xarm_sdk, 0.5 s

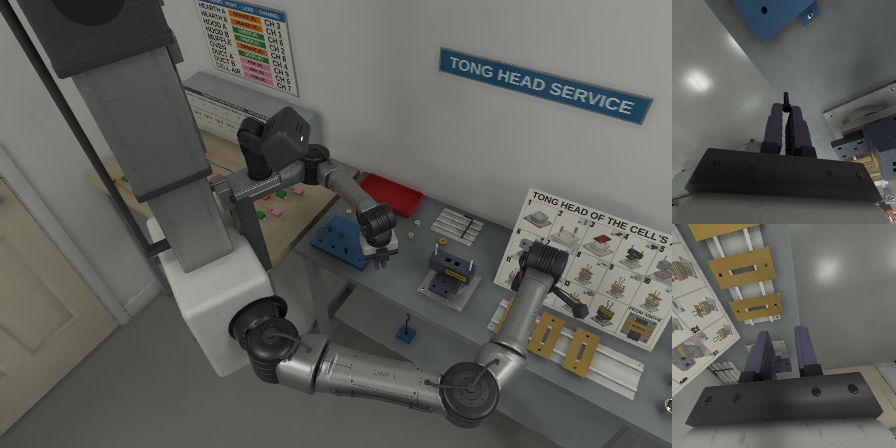R 604 -374 206, 0 0 -100, -90 -44 0, 28. L 424 -10 109, 0 0 -100, 95 -30 0, 9. Base. Camera -13 -735 1215, 27 62 -74, 87 -48 -8
right.set_servo_cartesian([604.2, -374.2, 205.9, 180.0, 0.0, -64.0])
right.set_gripper_position(251)
left.set_servo_cartesian([423.9, -9.6, 109.3, -179.9, 0.1, 72.5])
left.set_gripper_position(77)
base.move(0.0, 0.0, 0.0)

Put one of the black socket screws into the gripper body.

right.set_servo_cartesian([604.1, -374.0, 205.9, 180.0, 0.0, -64.0])
left.set_servo_cartesian([485.8, -108.6, 128.3, -180.0, 0.2, 74.6])
left.set_gripper_position(0)
base.move(0.2, 0.0, 0.0)
